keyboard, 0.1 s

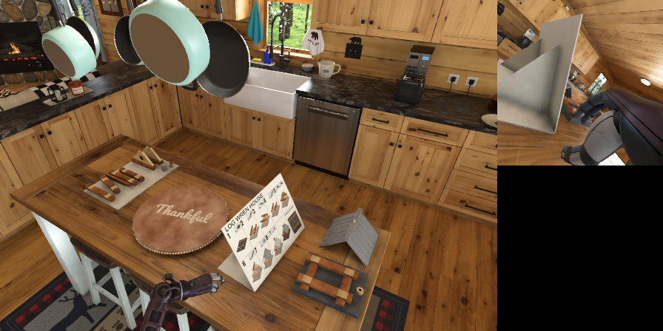R -133 1016 684, 52 81 27, 76 -58 28, 41, tips 12 12 104, 20 66 105, 5 66 105, -8 34 56, -18 33 50. Base. Camera 2043, -1 58 82, 100 1 0

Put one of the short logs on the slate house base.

> a1 r1 B 6 7 0.4
